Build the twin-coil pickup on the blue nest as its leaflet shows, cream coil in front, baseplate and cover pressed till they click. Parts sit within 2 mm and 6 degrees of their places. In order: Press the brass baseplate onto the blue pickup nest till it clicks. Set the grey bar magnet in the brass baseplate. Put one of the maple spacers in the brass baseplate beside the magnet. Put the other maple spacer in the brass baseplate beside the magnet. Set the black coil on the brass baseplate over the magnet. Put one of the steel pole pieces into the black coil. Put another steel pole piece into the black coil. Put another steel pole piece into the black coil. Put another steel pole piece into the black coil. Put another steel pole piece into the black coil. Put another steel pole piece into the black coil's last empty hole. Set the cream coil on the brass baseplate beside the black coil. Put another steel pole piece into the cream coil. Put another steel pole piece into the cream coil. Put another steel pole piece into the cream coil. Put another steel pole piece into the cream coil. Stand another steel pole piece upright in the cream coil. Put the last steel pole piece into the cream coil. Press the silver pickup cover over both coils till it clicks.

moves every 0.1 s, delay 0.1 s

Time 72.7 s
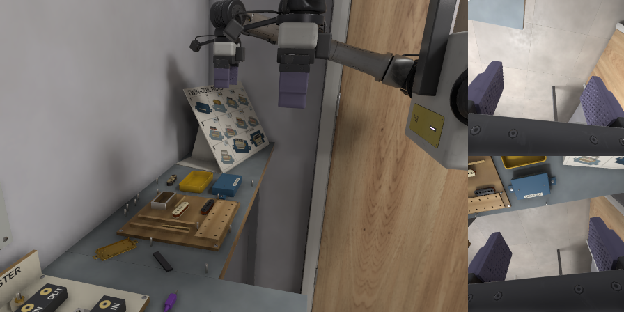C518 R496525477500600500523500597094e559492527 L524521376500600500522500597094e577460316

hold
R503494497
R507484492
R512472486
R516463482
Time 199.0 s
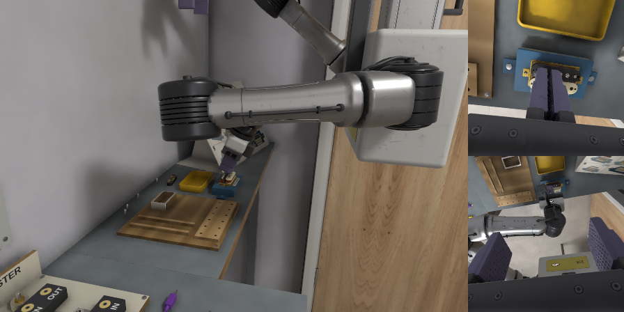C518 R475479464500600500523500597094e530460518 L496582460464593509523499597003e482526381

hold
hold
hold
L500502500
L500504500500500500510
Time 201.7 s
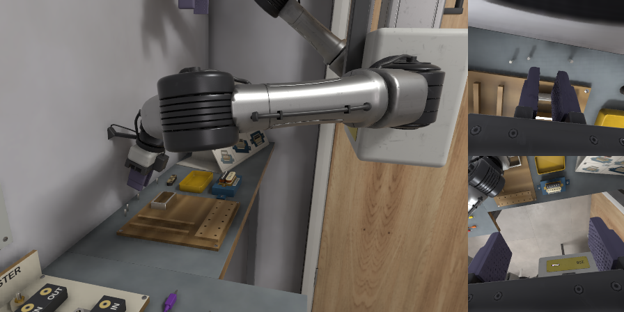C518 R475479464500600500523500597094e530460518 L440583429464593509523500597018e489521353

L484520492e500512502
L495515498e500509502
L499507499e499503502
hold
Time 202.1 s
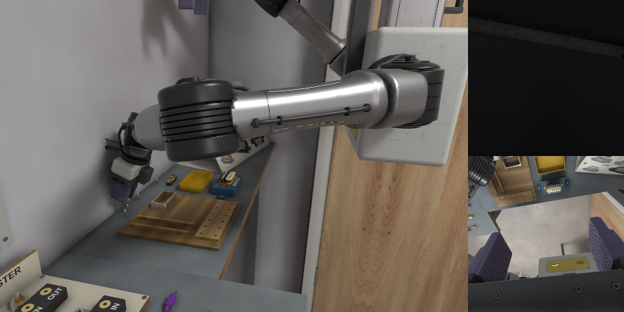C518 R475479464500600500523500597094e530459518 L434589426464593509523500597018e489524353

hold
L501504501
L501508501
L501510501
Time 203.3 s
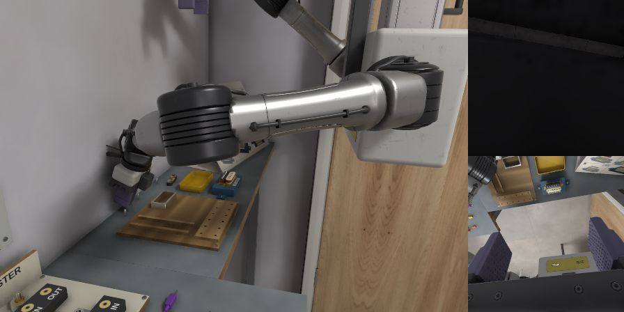C518 R475479464500600500523500597094e530460518 L434592426464593509523500597003e488526354

L516464509
L529467516e499480500
L541479523
L547491527
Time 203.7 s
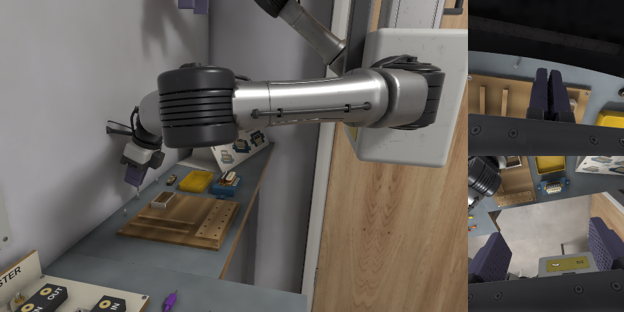C518 R475479464500600500523500597094e530460518 L442579431463593509523500597003e489520352

L550499529
L550500529
L550501528
L550501528e492500528
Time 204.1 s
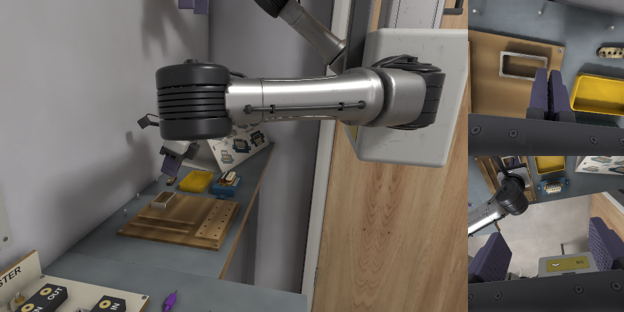C518 R475479464500600500523500597094e530460518 L462578442463593509523500597003e487519357

L551501529
L550500529
L550500529
L548501527
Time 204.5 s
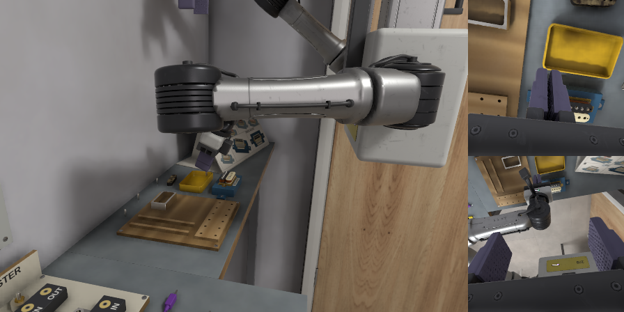C518 R475479464500600500523500597094e530460518 L483578454463593509523500597003e483520370

L537506521
L524512513e499508524
L511510506
hold
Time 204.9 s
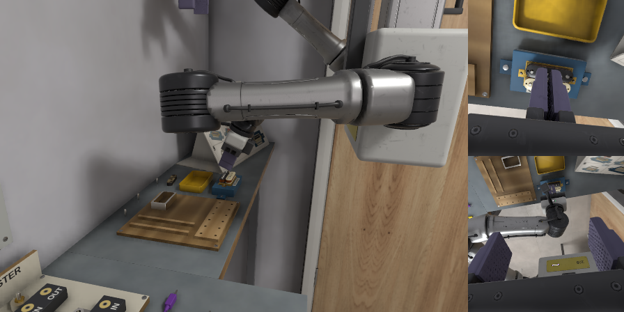C518 R475479464500600500523500597094e530460518 L496581462463593509523500597003e482523383

hold
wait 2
L500501500
L500502500501500499500
L500504500
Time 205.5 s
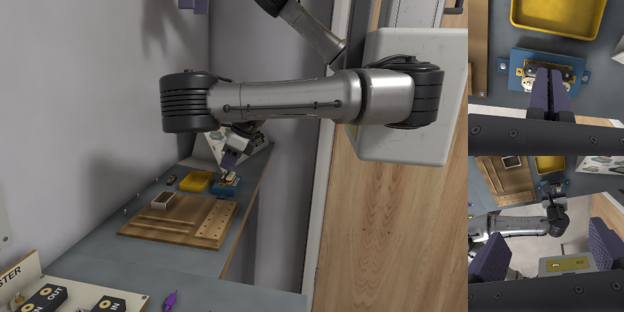C518 R475479464500600500523500597094e530460518 L497582462464593509523500597003e482524384

L500505500
L500504500
hold
hold
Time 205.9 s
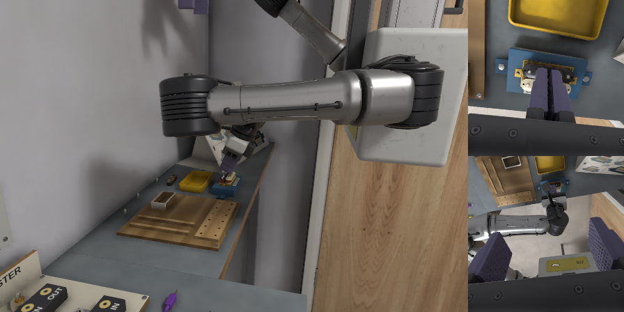C518 R475479464500600500523500597094e530460518 L497583462464593510523499597003e482525384

L500503499
L500505500500500500510
L500504500
L500502500
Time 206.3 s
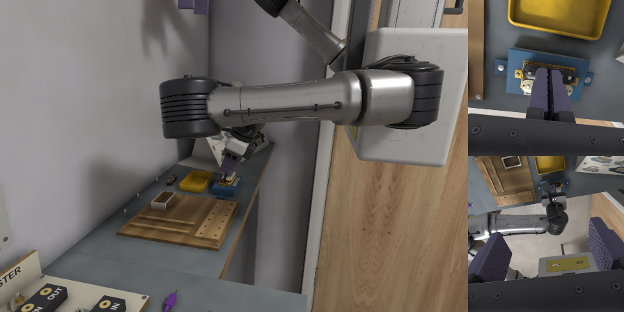C518 R475479464500600500523500597094e530460518 L497584462464593510523499597003e482526384

hold
hold
hold
hold
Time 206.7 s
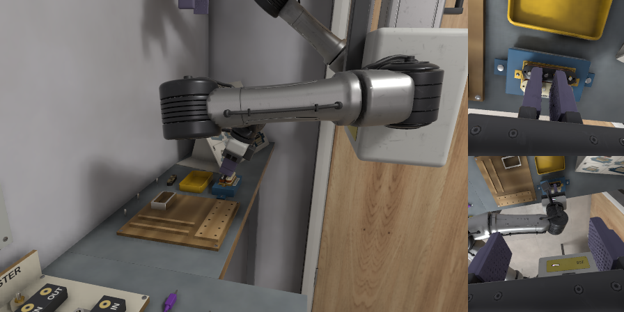C518 R475479464500600500523500597094e530460518 L497585462464593510523499597013e482526384

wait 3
L493494495
L483490489500500500505
L469491479
L460497472
L455500469e507493460
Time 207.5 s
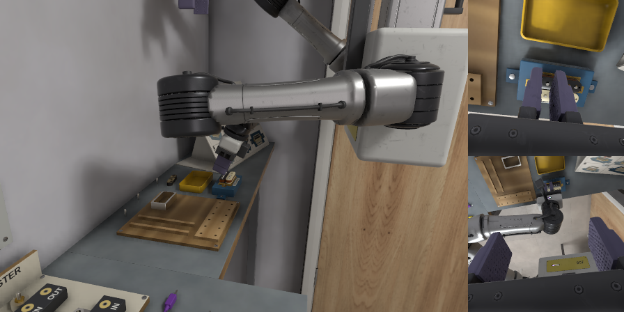C518 R475479464500600500523500597094e530460518 L490582458464593510523499597013e482524377

L454500469e508492462
L453500469e509493465
L453500468499499501500e509497469
L454500468e509496472
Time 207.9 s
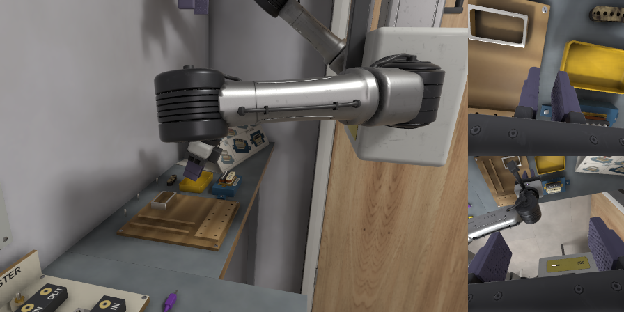C518 R475479464500600500523500597094e530459519 L471582445465593510523499597018e486521361

L454500469e508497478
L454499469e508495480
L454500469
L454502469
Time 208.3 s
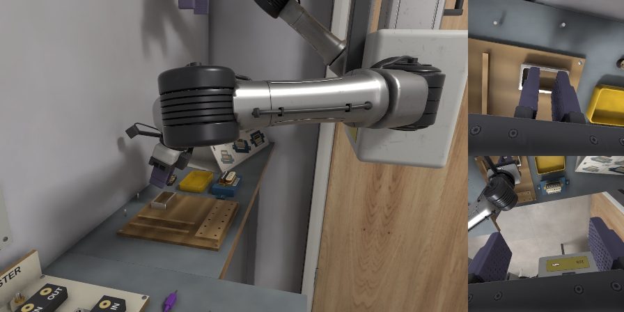C518 R475479464500600500523500597094e530460518 L452582432464593509522500597018e489520351

L457506471
L469514479
L484520489
L495516497
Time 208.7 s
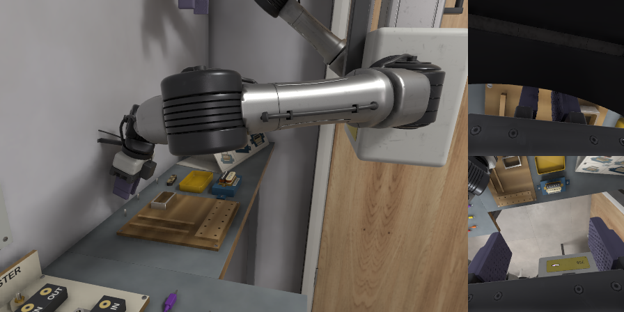C518 R475479464500600500523500597094e530460518 L436584420464593509522500598018e491521347

L499506500
hold
L500500500
hold
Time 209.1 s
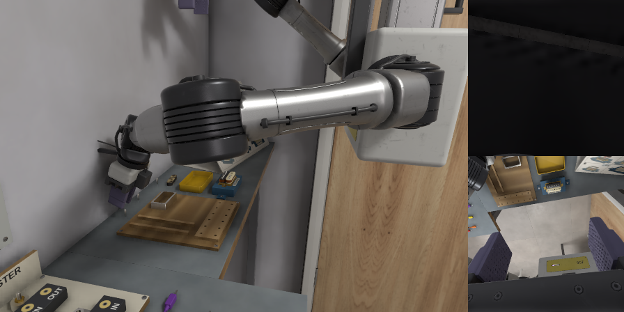C518 R475479464500600500523500597094e530460518 L434588419464593509522500597018e491523347

L501505501
L500509501
L500510501
L500507501
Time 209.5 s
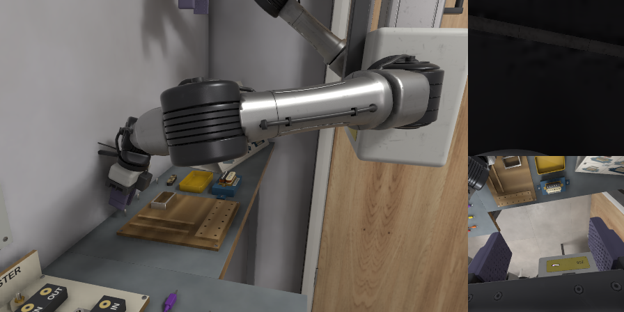C518 R475479464500600500523500597094e530460518 L434590419464593508522500598018e491524348

L500504500
hold
L500500500
L500500500500500500482
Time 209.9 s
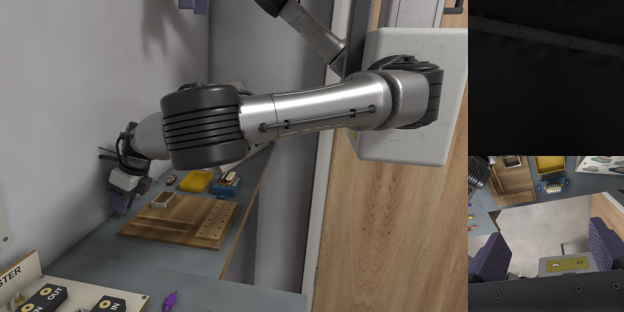C518 R475479464500600500523500597094e530460518 L434592419464593508522500598018e491526348

hold
L500501500
hold
hold
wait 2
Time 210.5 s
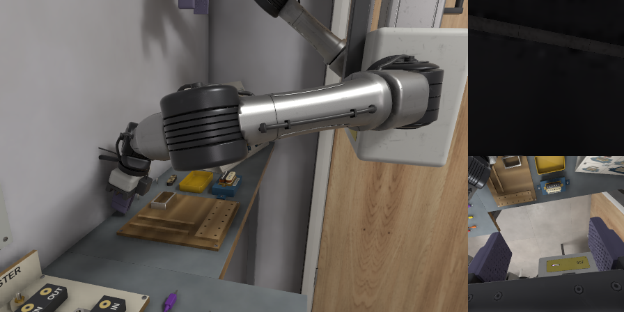C518 R475479464500600500523500597094e530460518 L434593419464593509522500598003e491526348

hold
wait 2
L501488501e499491500
L504475503
L512466509
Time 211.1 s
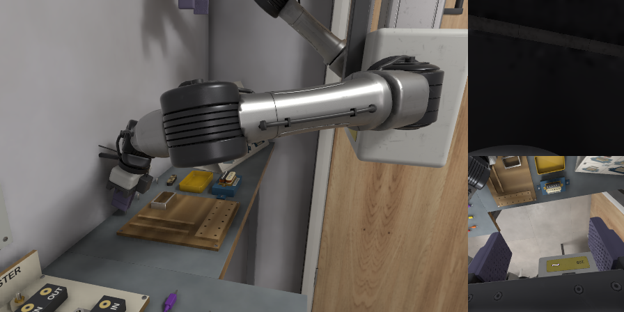C518 R475479464500600500523500597094e530460518 L435590420463593509522500597002e491525348

L523467516
L534477524
L541489529
L544498531e493496516
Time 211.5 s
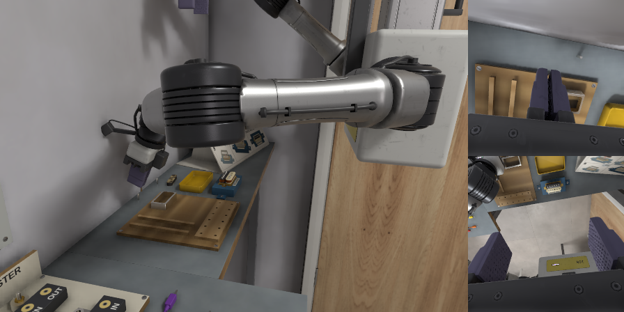C518 R475479464500600500523500597094e530460518 L445578427463593508522500598002e491519348

L544500531
L543500531
L544501531
L544500531
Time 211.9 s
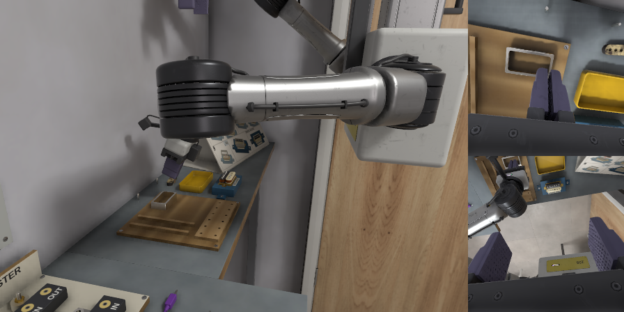C518 R475479464500600500523500597094e530460518 L463578440463593508522500598002e487518355

L544500531e491502534
L543500531e491499536
L544501531
L544501530
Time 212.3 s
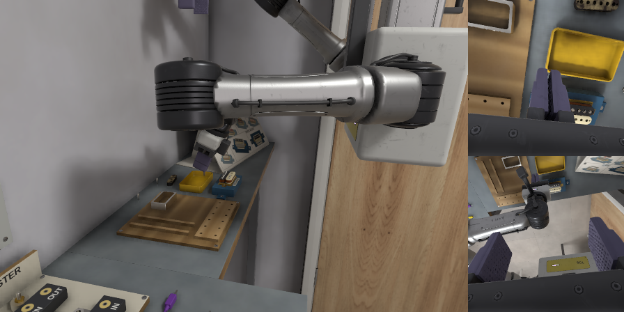C518 R475479464500600500523500597094e530459518 L481578453463593508522500598002e484519368

L542501529
L531506523
L519511514
L509509506
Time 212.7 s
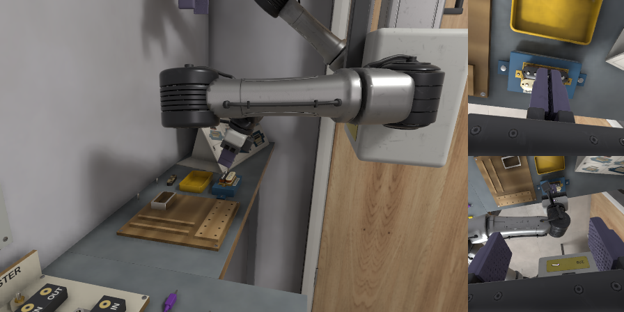C518 R475479464500600500523500597094e530460518 L496580464464593508522500598002e481522385

hold
hold
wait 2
L499502500
L499503500499500500500
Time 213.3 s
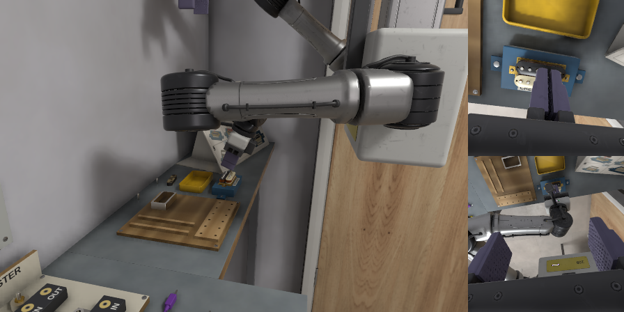C518 R475479464500600500523500597094e530460518 L497581465464593508522500598002e482524387

L500505500
L501505500
L500504499
hold
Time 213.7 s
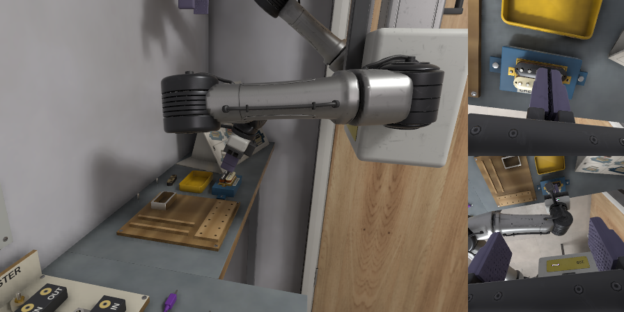C518 R475479464500600500523500597094e530460518 L497583465464593508522501598002e482525388

hold
hold
L500502500
L500504500500500500510
hold
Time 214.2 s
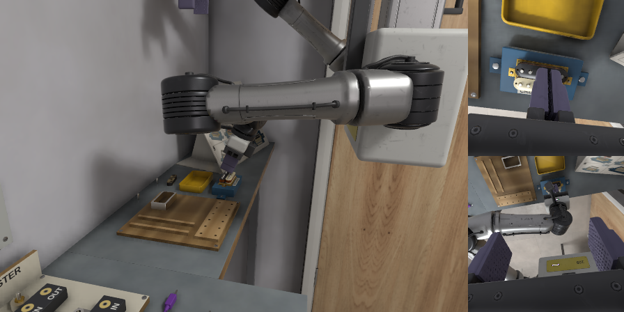C518 R475479464500600500523500597094e530460518 L497584465464593508522501598002e482525388

L500502500
hold
hold
hold
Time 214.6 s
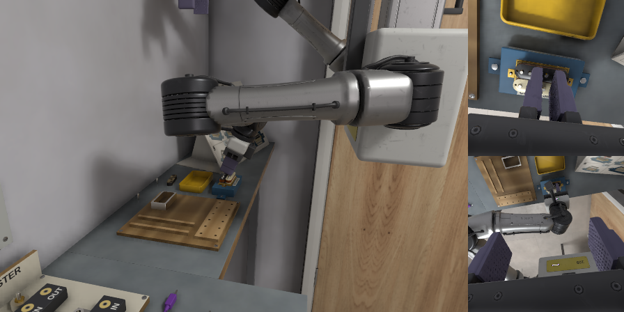C518 R475479464500600500523500597094e530460518 L497585465464593508522501598012e482526388

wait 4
L492494497500500501500e499491494
L481490493500501501506
L465491487501500502500
L453497482501500503500
